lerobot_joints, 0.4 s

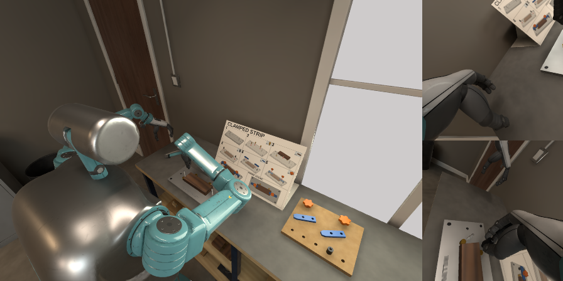R joints 74 7 -66 102 44 -86 38, 474 84 127, -1 -1 -100, 74 68 -1, 10, tips 16 33 124, 24 58 126, 6 58 126. L joints 82 67 -66 94 84 -62 -1, 567 356 150, -1 0 -100, -90 44 1, 69, tips 15 -5 125, 24 -88 126, 7 -88 126. Torso joints 257. Base. Camera -19 -474 760, 64 52 -56, 58 -81 -7
{"right_j1.pos": 74.1, "right_j2.pos": 7.2, "right_j3.pos": -65.6, "right_j4.pos": 102.2, "right_j5.pos": 44.1, "right_j6.pos": -85.7, "right_j7.pos": 37.9, "right_grip.pos": 10, "right_thumb_x.pos": 15.5, "right_thumb_y.pos": 33.2, "right_thumb_z.pos": 123.9, "right_index_x.pos": 24.5, "right_index_y.pos": 57.8, "right_index_z.pos": 125.7, "right_middle_x.pos": 6.0, "right_middle_y.pos": 57.7, "right_middle_z.pos": 125.7, "left_j1.pos": 82.3, "left_j2.pos": 66.9, "left_j3.pos": -66.0, "left_j4.pos": 94.2, "left_j5.pos": 84.4, "left_j6.pos": -61.6, "left_j7.pos": -1.0, "left_grip.pos": 71, "left_thumb_x.pos": 15.2, "left_thumb_y.pos": -4.7, "left_thumb_z.pos": 124.7, "left_index_x.pos": 23.8, "left_index_y.pos": -88.3, "left_index_z.pos": 125.8, "left_middle_x.pos": 6.7, "left_middle_y.pos": -88.2, "left_middle_z.pos": 125.6, "t1.pos": 257.4, "forward.pos": 0.0, "left.pos": 0.0, "turn_left.pos": 0.0}

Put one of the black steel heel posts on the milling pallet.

{"right_j1.pos": 76.9, "right_j2.pos": -3.2, "right_j3.pos": -76.7, "right_j4.pos": 88.6, "right_j5.pos": 39.4, "right_j6.pos": -77.1, "right_j7.pos": 47.0, "right_grip.pos": 0, "right_thumb_x.pos": 16.4, "right_thumb_y.pos": 43.8, "right_thumb_z.pos": 120.7, "right_index_x.pos": 22.9, "right_index_y.pos": 52.1, "right_index_z.pos": 123.7, "right_middle_x.pos": 6.5, "right_middle_y.pos": 52.6, "right_middle_z.pos": 123.1, "left_j1.pos": 82.3, "left_j2.pos": 66.9, "left_j3.pos": -66.0, "left_j4.pos": 94.2, "left_j5.pos": 84.4, "left_j6.pos": -61.6, "left_j7.pos": -0.9, "left_grip.pos": 71, "left_thumb_x.pos": 15.0, "left_thumb_y.pos": -5.1, "left_thumb_z.pos": 124.7, "left_index_x.pos": 23.8, "left_index_y.pos": -88.5, "left_index_z.pos": 125.8, "left_middle_x.pos": 6.7, "left_middle_y.pos": -88.4, "left_middle_z.pos": 125.7, "t1.pos": 257.2, "forward.pos": 0.0, "left.pos": 0.0, "turn_left.pos": 0.0}
